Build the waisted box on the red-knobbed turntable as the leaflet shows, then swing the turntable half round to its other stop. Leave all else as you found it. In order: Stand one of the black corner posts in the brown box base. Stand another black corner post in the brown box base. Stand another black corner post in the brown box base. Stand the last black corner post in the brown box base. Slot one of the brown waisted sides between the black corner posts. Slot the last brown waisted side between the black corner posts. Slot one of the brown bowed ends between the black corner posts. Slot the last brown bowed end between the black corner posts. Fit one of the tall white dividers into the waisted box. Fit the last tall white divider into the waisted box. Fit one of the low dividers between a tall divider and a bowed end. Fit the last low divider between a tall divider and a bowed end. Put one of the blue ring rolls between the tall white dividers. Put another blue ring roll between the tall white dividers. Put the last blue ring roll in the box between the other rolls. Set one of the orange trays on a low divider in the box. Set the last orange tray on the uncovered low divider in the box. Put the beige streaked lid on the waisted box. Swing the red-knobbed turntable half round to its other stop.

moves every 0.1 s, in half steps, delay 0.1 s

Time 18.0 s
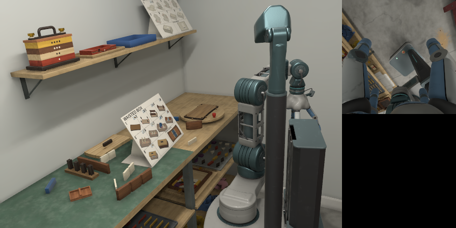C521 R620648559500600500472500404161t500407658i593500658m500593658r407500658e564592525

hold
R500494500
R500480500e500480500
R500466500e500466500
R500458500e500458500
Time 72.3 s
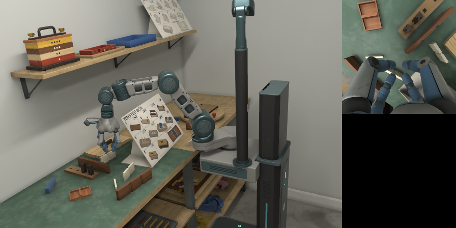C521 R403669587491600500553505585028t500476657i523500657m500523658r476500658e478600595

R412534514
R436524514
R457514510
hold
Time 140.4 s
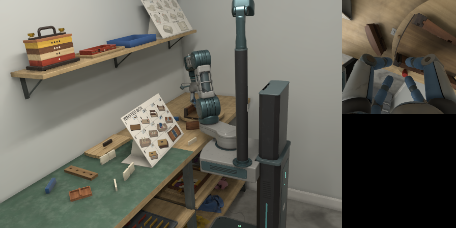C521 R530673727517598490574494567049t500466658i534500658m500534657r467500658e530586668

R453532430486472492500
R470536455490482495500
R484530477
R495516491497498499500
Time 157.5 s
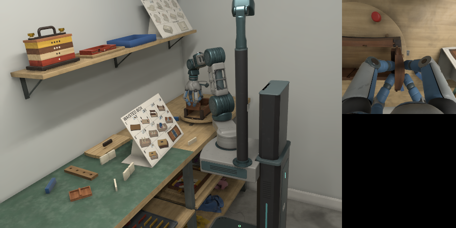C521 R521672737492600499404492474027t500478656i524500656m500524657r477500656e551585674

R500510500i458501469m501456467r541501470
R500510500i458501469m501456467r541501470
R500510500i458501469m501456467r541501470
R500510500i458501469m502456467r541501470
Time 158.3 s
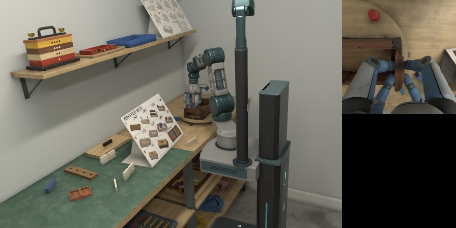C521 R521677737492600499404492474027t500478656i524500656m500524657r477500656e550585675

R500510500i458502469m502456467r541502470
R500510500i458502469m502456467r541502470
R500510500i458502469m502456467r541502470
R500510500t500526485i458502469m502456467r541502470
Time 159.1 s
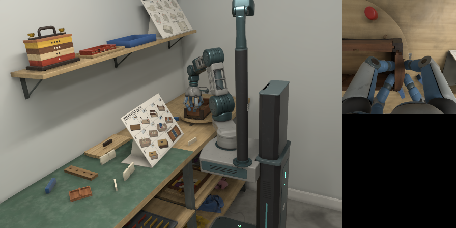C521 R521681737492600499404492474027t500478656i524500656m500524657r477500656e550586677

R500510500i457502469m502456467r541502470
R499510498i457502469m502456467r541502470
R499510498i457502469m502456467r541502470
R500508500i457502468m502456466r541502470
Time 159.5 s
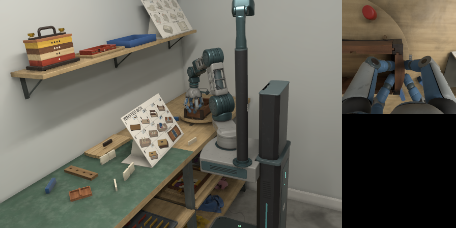C521 R521684737492600499404492474027t500478656i524500656m500524657r477500656e549586678

R500504500i457502468m502456466r541502470
Ri457502468m502456466r541502470
Ri458502469m502456466r541502470
Ri458502469m502456466r541502470
R500500500i457502468m502456466r541502470
Ri457502468m502456466r541502470
Ri457502468m502456466r541502470
Ri457502468m502456466r541502470
Rt500522488i462502475m502461473r536502476
Rt500510496i483501492m501482491r516501492
Rt500499500i501500500m500501500r499500500
Rt500497500i503500500m500503500r497500500
Rt500496500i504500500m500504500r496500500
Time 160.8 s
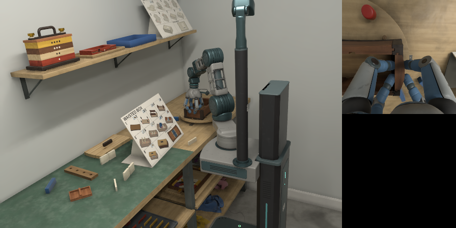C521 R521684737492600499404492474031t500476656i526500657m500526657r475500657e549586678

Rt500493500i505500500m500505500r494500500
Rt500493501i506500501m500505500r494500501
Ri503500501
R500498500m500501500r498500500
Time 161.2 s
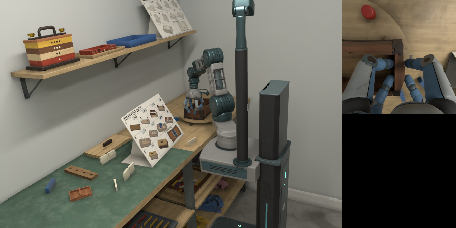C521 R521684737492600499404492474044t500469657i532500657m500531657r469500657e549586678

R500480500
R499456498500498500500t500503500i496500500m500497500r503500500
R486444481502480496500t500505500i495500500m500495500r504500500
R469446460504456495500i495500500r504500500
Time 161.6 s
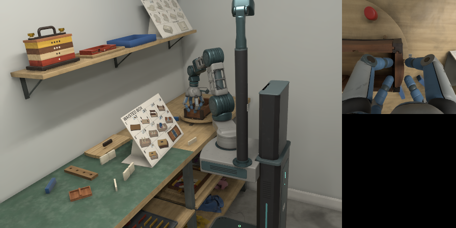C521 R520677736493600499405493469041t500470657i530500658m500530657r470500657e550585674

R444452450503436493500t500501500i498500500m500499500r501500500
R428458455503426493500t500508497i487500495m500488495r512500495
R406470480503430493500t500502499i496500498m500497499r502500499
R389480509502442496500t500507497i489500495m500489496r510500496
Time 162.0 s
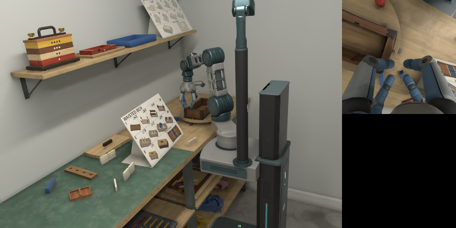C521 R508668728497600500427498431028t500476656i522500656m500523655r476500655e545584669

R379492529501456497500t500498502i502500502m500503502r497500502
R380498533502466499500t500503499i495500498m500495498r505500498
R379500525502472499500t500496502i508500503m500507503r495500503
R377500514501474502500
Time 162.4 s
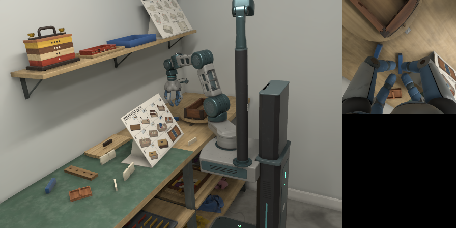C521 R483666733499600500452499412024t500477656i519500655m500520655r479500655e527590679

R375502499501476502500i507500503
R378500485501478502500
R386500459503480501500
R395500440503482501500
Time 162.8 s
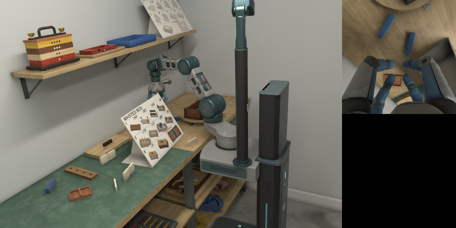C521 R457666731499600499468499405033t500474657i526500657m500526657r474500657e509598682

R411498419500482500500
R423500404500484500500
R435500394501486502500
R444498389501488502500
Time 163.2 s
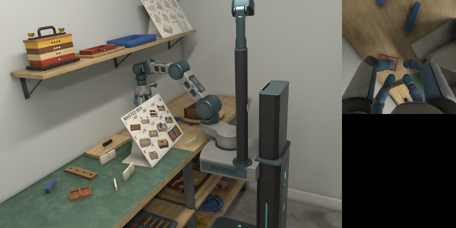C521 R439667714500600500480500402034t500474657i526500658m500526657r474500657e500599673

R447498387500488500500
R446500388500486500500
R447500387499486498500
R448498389500488500500
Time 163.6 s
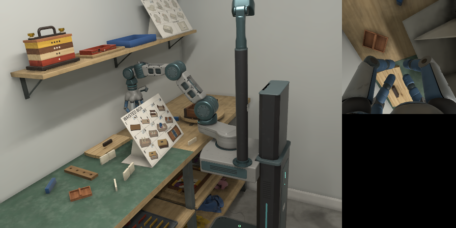C521 R426666687500600500491500400034t500474657i526500658m500526657r474500657e494597662

R447500387500488500500
R447500387500486500500
R447500387500486500500
R448500389500486500500
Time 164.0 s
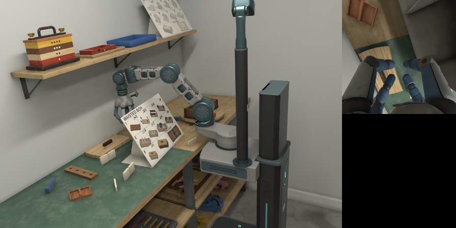C521 R416666666500600501500501400034t500474657i526500658m500526657r474500657e486598651

R448498389498488501500
R446500388498488501500
R451500396500488500500
R457500407500488500500
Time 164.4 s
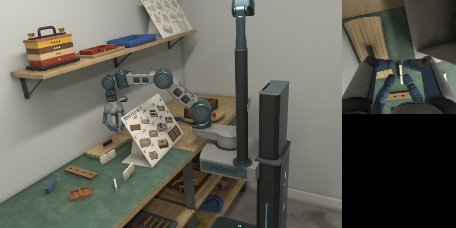C521 R405666642500600500509500400034t500474657i526500658m500526657r474500657e476603638

R469500430500492500500
R478500452500496500500
R487500475500498500500
Re493510500
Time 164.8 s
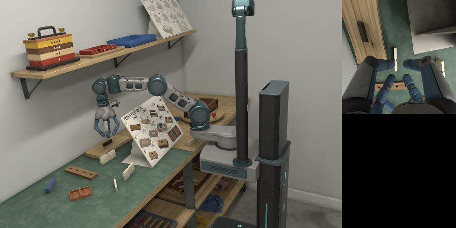C521 R398666629500600500514500401034t500474657i526500658m500526657r474500657e470607631

hold
hold
hold
R493518500
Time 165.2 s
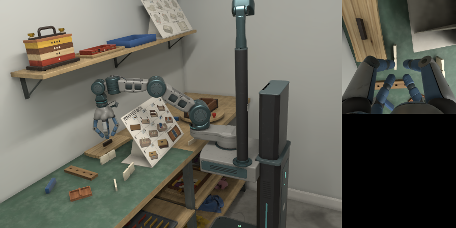C521 R398666628500600500514500401034t500474657i526500658m500526657r474500657e470608631

R488540503
R483564503
R482578504
R484582505
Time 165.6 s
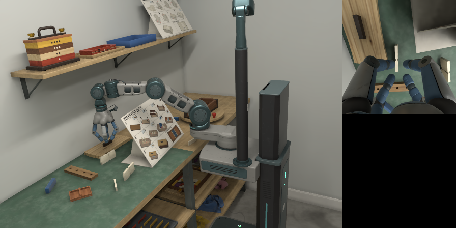C521 R396676629500600500514500401034t500474657i526500658m500526657r474500657e467612632

R490576504
R496560500499498503500
R499546498
R500536500
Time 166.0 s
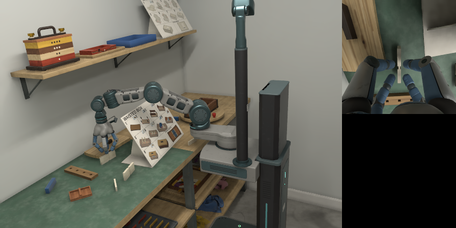C521 R394691629500600500515500401034t500474657i526500658m500526657r474500657e465616633

R501530502500500500500t500504500i495500500m500495500r505500500
R500516500
Rt500505500i495500500m500495500r505500500
Rt500505500i494500500m500495500r505500500
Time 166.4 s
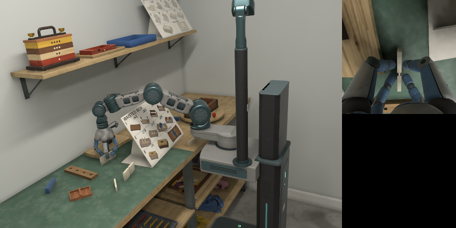C521 R394696629500600500515500401026t500477657i523500658m500523657r478500657e465617633

R500500500t500505500i495500500m500495500r505500500
Rt500505500i494500500m500495500r505500500
Rt500501500i498500499m500499500r501500500
Rt500511494i481500489m500482490r518500490
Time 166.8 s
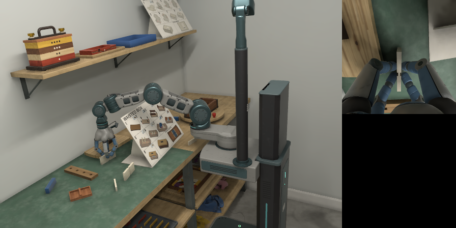C521 R394696629500600500515500401018t500482658i519500659m500519658r482500658e465617633

Rt500522486i465500476m500466477r534500477
Rt500529480i457500465m500458465r542500465
R500498500t500527481m500459466r541500466
R500490500m500460467r540500467
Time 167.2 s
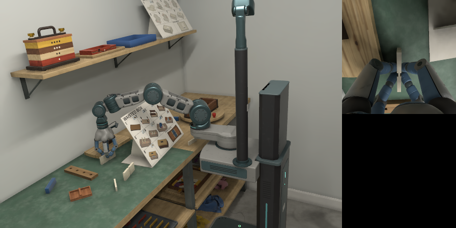C521 R394696629500600500515500401012t500485656i516500656m500516656r485500656e465617633

R503482505500502500500t500526482
R515474528500506500500
R529468555500510500500
R542466584500516500500
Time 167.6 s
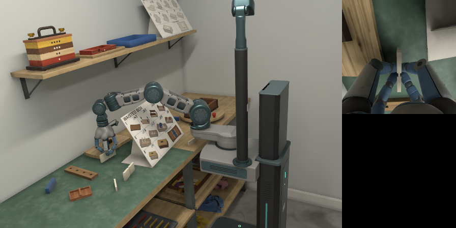C521 R396692633500600500512500401012t500485655i516500656m500516656r485500656e468613636

R551470603500520500500
R555472609499522498500e551470568
R557472608499522498500
R557474608499522498500
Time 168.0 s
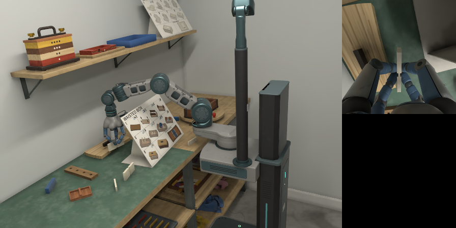C521 R406686654500600500498500400012t500485655i516500656m500516656r485500656e479606650

R557474608500522500500
R555472609500522500500
R556472611500520500500
R555472609499520498500
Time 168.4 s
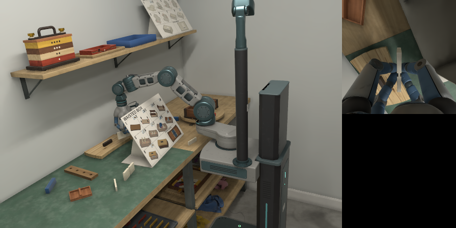C521 R418680677499600500482500402012t500485655i516500656m500516656r485500656e489601661

R554472608501522497500
R554472608502522499500
R557474608500522500500
R558474610500522500500
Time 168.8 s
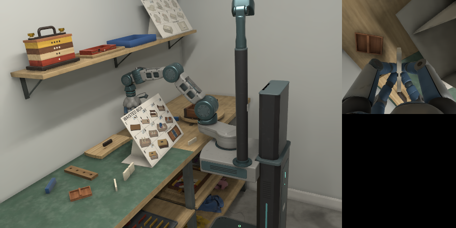C521 R430674700500600500467500406012t500485655i516500656m500516656r485500656e496600671

R557474608500522500500
R564476601502522499500
R576478594502524499500
R591480580500524500500
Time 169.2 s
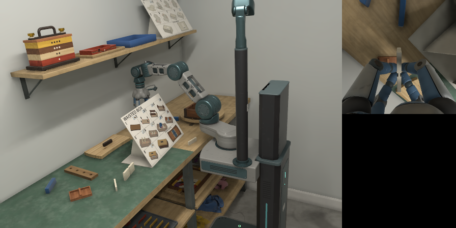C521 R446668724500600500450500414012t500485655i516500656m500516656r485500656e503600680

R602484564500524500500
R614492541500524500500
R620496520500524500500
R623498502500524500500
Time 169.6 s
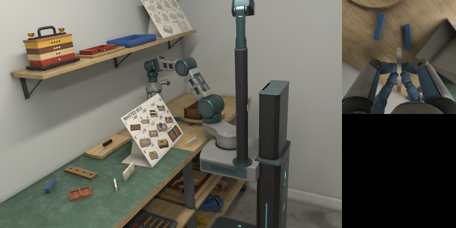C521 R466666734499600500437500423012t500485655i516500656m500516656r485500656e519594682

R622498489499524498500e593464472
R620500474499522498500
R620500467499522498500
R619500476499524498500
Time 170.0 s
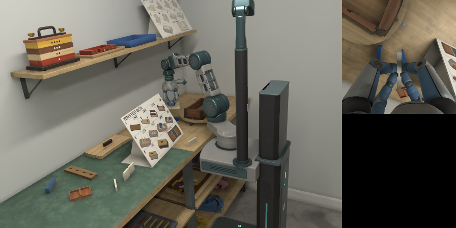C521 R492666731499600500424500434012t500485655i516500656m500516656r485500656e538586673

R617500496499526498500
R608502535499528498500
R596502568499526498500
R581504591499524498500
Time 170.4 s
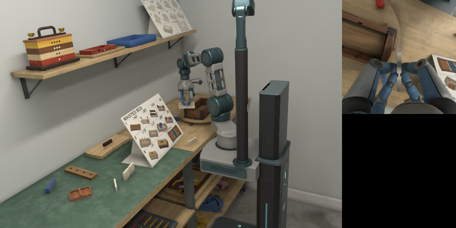C521 R516666733500600500413500450012t500485655i516500656m500516656r485500656e549585672

R572504603500524500500
R566504608500522500500t500525483
R563504607502522499500
R557504597502520499500
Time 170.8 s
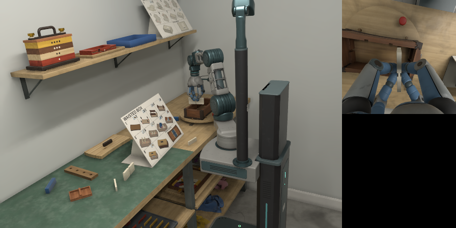C521 R531667755500600499406499465012t500485655i516500656m500516656r485500656e551591689

R548504583502518499500
R533512557502512499500
R518518533503506501500
R507512515503502501500
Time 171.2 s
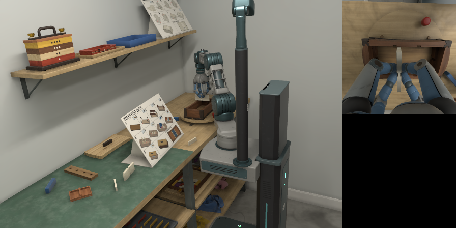C521 R540669770500600499403500476012t500485655i516500656m500516656r485500656e552598699

hold
hold
R497500499
hold
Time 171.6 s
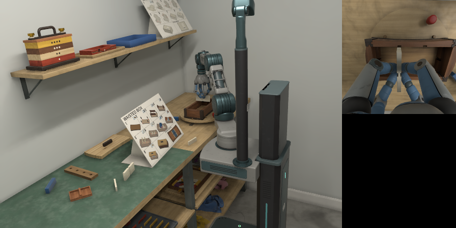C521 R541670771500600500403500477012t500485655i516500656m500516656r485500656e552598700

hold
hold
R501500497
R502502496499500503500
R505502497500500504500
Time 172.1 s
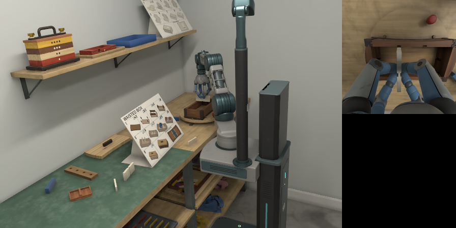C521 R541671771499600500403499477012t500485655i516500656m500516656r485500656e553598700

R505504497
R503506498
R500510500
R500512500
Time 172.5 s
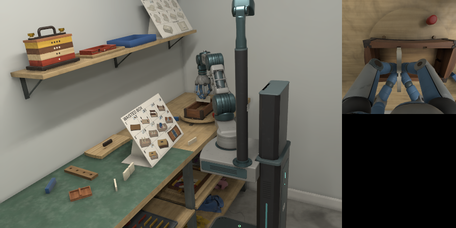C521 R541672770498600501403498477012t500485655i516500656m500516656r485500656e554597699

R500512500
R499510498
R499510498
R500510500
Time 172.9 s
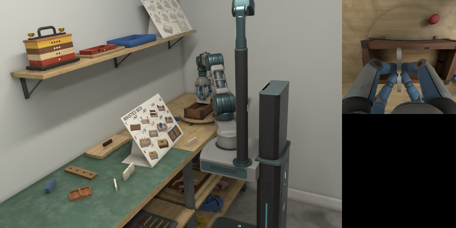C521 R541674770498600501403498477012t500485655i516500656m500516656r485500656e554598699

R500512500
R500512500
R500510500
R502510499
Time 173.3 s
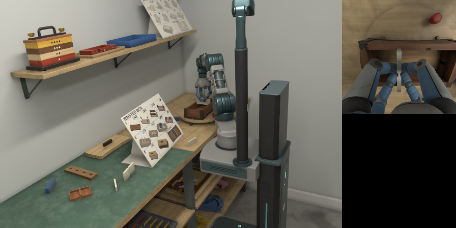C521 R541677770498600500403498477012t500485655i516500656m500516656r485500656e554598700

R502510499
R500510500
R500510500
R499512498
